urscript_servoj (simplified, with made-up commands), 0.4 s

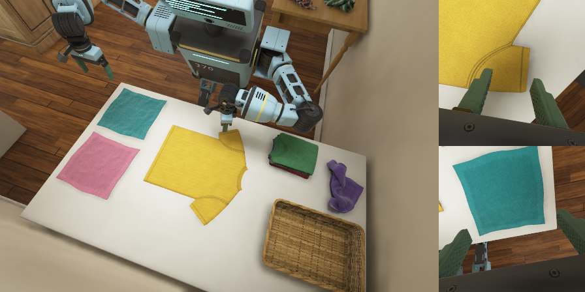R joints 20 120 21 110 122 -90 27, 401 -416 306, 0 0 -100, 0 -100 0, 110. L joints 116 40 -85 133 91 -93 23, 356 134 131, 1 0 -100, -94 -34 0, 50. Torso joints 395. Base. Camera 904 240 969, -46 -10 -88, -30 95 5
right: servoj([0.3534, 2.0918, 0.3637, 1.9135, 2.1293, -1.5764, 0.4762])
right: rq_move(0)
left: servoj([2.0179, 0.6975, -1.4859, 2.3191, 1.5852, -1.6317, 0.3947])
left: rq_move(139)
set_torso([0.395])
set_base([0.000, 0.000, 0.0000])

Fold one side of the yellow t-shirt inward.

right: servoj([0.3587, 2.0933, 0.3659, 1.9107, 2.1321, -1.5813, 0.4751])
left: servoj([1.9858, 0.7812, -1.5343, 2.4168, 1.5253, -1.5954, 0.2174])
left: rq_move(153)
set_torso([0.393])
